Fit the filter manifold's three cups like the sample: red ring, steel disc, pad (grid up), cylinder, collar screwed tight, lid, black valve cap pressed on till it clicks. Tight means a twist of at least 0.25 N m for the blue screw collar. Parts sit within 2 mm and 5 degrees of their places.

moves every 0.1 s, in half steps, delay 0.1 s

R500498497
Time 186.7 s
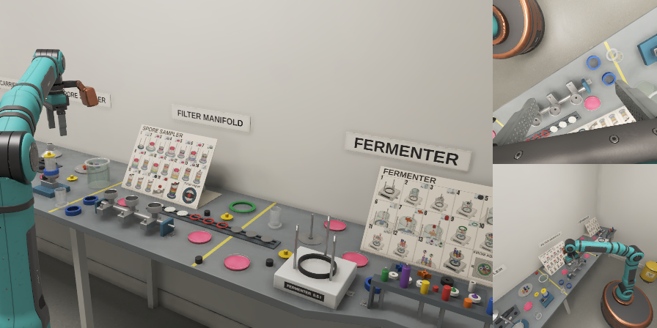C519 R339599606500600500436500577110

E510503
E534510
E568520
E602530
E625536
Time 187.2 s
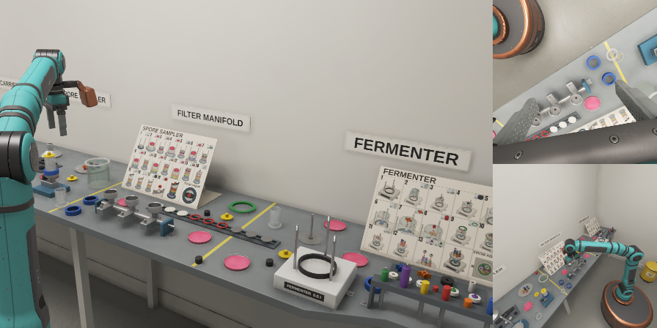C519 R339599606500600500436500577110

E630538
E617534
E587526
hold
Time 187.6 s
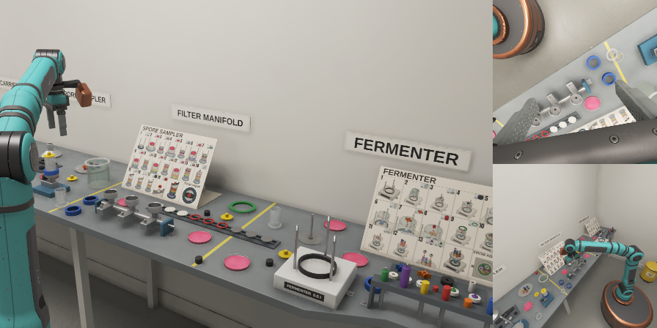C519 R339599606500600500436500577110

hold
hold
hold
hold
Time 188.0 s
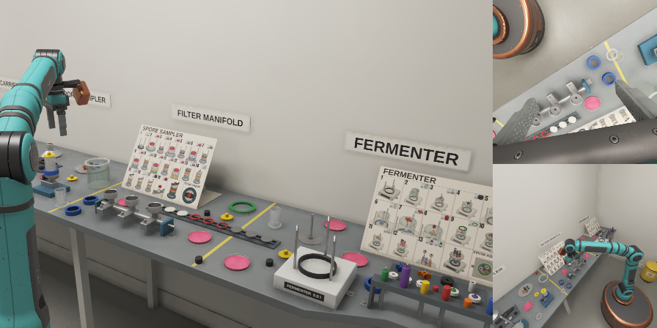C519 R339599606500600500436500577110

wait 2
E495500
E478500
E450500
E417500
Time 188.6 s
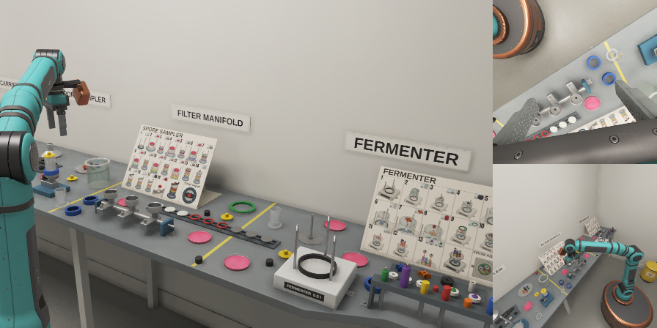C519 R339599606500600500436500577110

E384500
E358500
E340500
E332500
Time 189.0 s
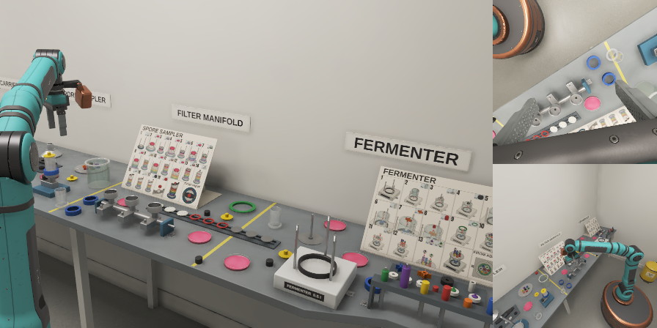C519 R339599606500600500436500577110

E334500
E346500
E366500
E395500
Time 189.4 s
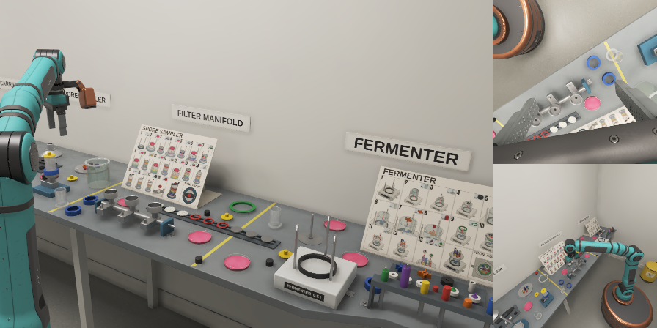C519 R339599606500600500436500577110

E430500
hold
hold
hold
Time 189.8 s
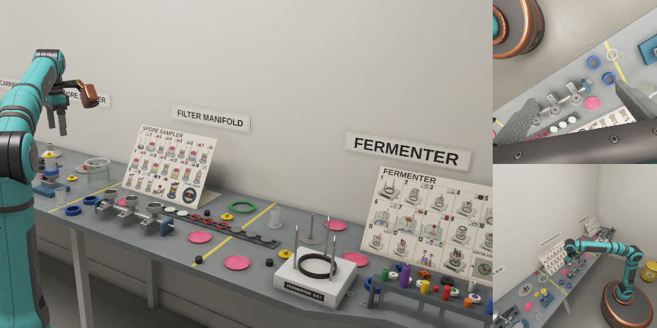C519 R339599606500600500436500577110

hold
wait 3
E510500
E534500
E569500
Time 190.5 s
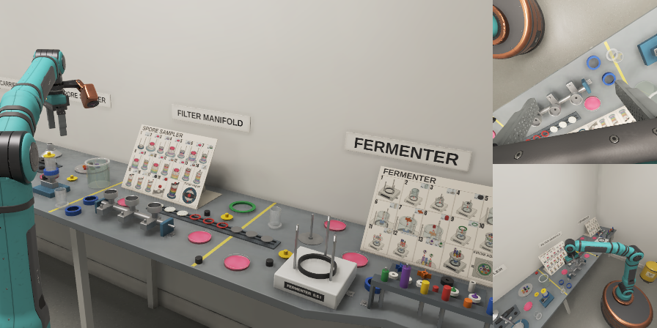C519 R339599606500600500436500577110

E602500
E623500
E626500
E609500
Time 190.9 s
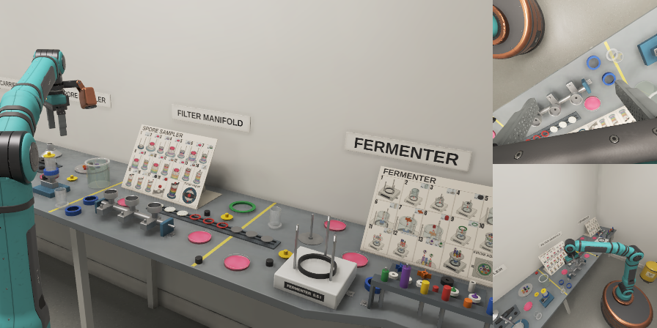C519 R339599606500600500436500577110

E576500
hold
hold
hold
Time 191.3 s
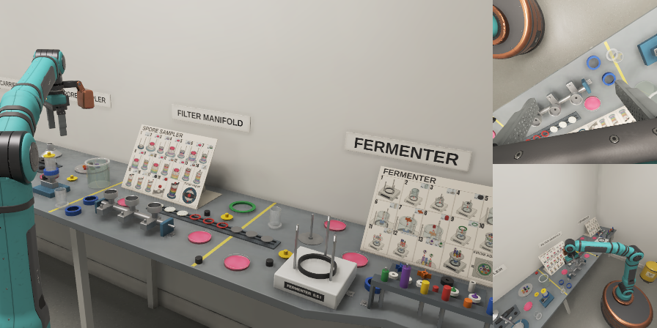C519 R339599606500600500436500577110

hold
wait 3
B504504500
B514513500
B527525500
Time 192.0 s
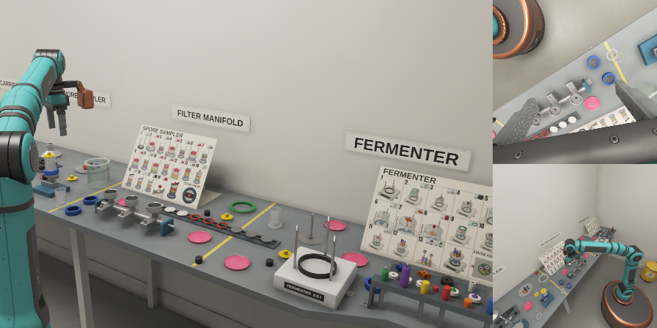C519 R339599606500600500436500577110

R500500503 B537535500
B540539500
B538538500
B532530500
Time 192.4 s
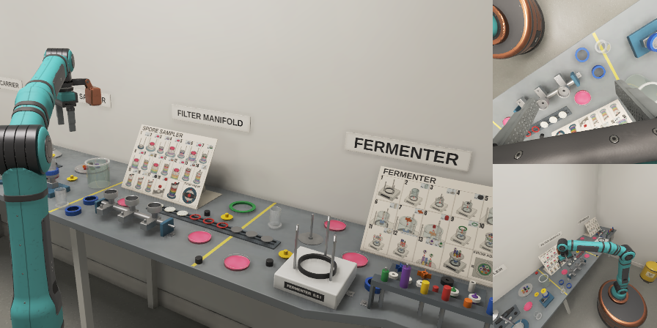C519 R341599624500600499436500577110

B521520500
hold
hold
hold
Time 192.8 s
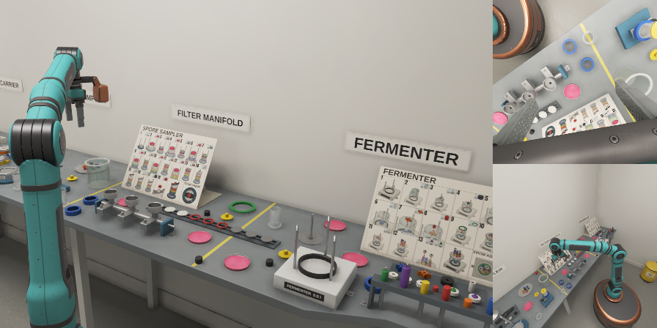C519 R343599637500600499436500577110

hold
hold
hold
hold
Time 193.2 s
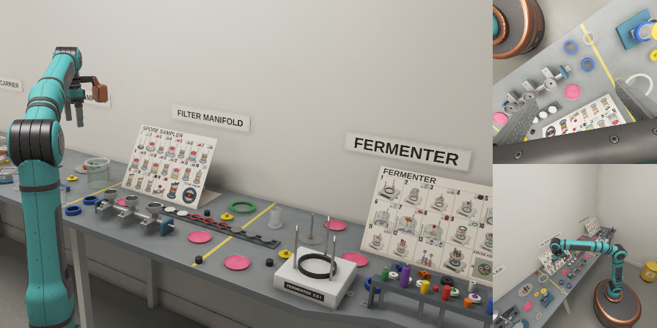C519 R342599636500600500436500577110

R504476495500498500460
R512458495500492500460
R545444491500476500460
R581450483500454500500
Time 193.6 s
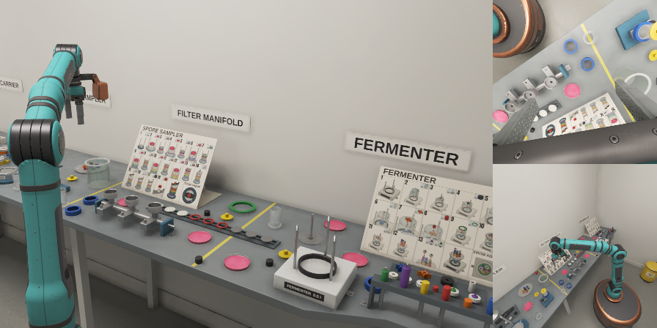C519 R343596636500600499434500575110

R622482476500432500500
R646522470500414500500
R657562470502406499460
R657586470502404499474
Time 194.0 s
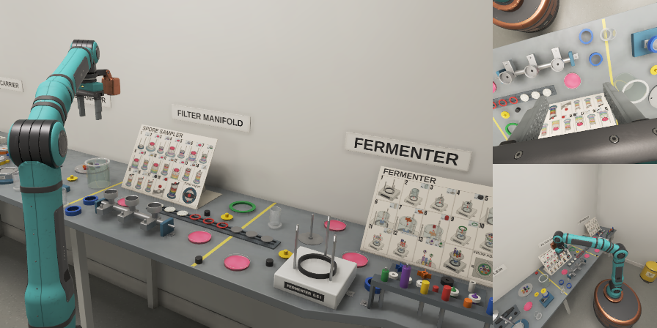C519 R362594633499600499412500547067

R657596468502406499500
R656600470502410499500
R655602470502414498500
R655604470500420498500
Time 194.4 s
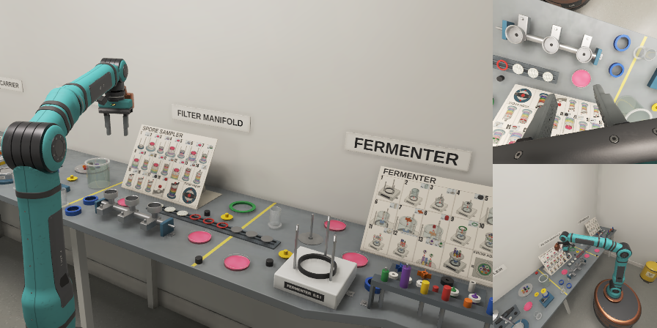C519 R387609628499600500400499497052

R653606470500428498500
R651608472500434498500
R647612473501442498500
R646614472501446498500
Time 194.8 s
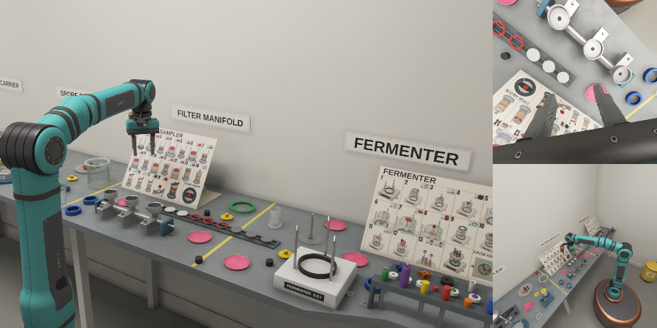C519 R411626624499600500409499458052

R643618472501450498500
R642622474500452500500
R638626475500452500500
R633630477501454498500
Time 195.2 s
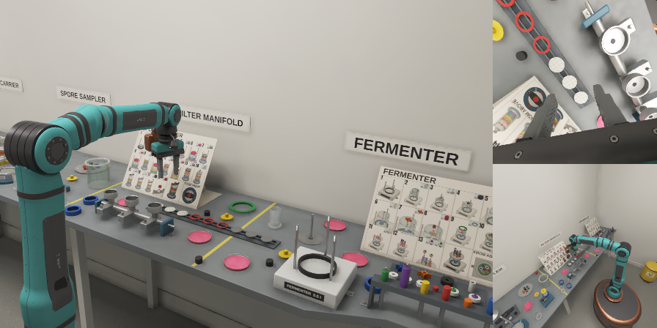C519 R434645620499600500424499435052

R619636477500456497500
R602636480500462497500
R571620485499474498500
R544596492500484500500
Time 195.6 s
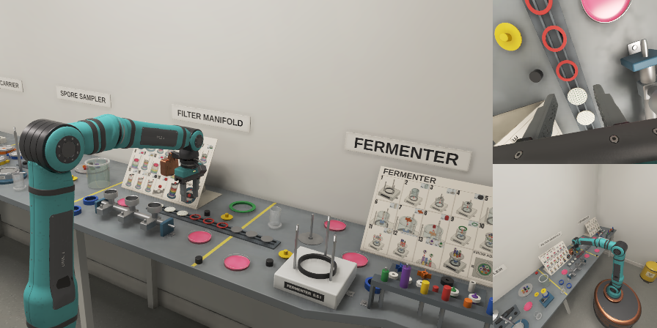C519 R453667617499600500442500419052

R518558495
hold
hold
hold
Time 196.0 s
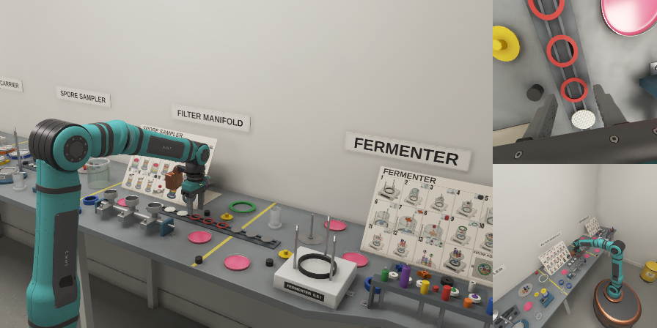C519 R456677616499600500446499416052

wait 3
R499496498
hold
hold
R497508499
R497520499
R496530500
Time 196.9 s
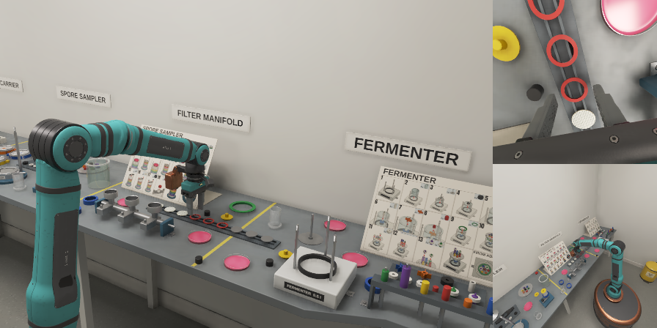C519 R456678616499600500446500416052

R497532499
R497522499
R499512498502500499497
hold
